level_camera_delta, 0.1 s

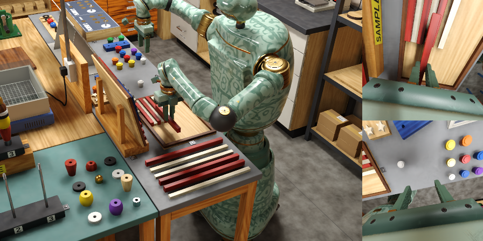R -143 941 1937, 0 100 0, -47 -1 88, 60. L -16 1033 1503, 1 100 -1, 88 0 48, 15. Base. Camera 1101, 2 57 82, 100 -3 0

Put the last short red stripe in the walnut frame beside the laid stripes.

R500500500 L496500554501500500486 B500500500
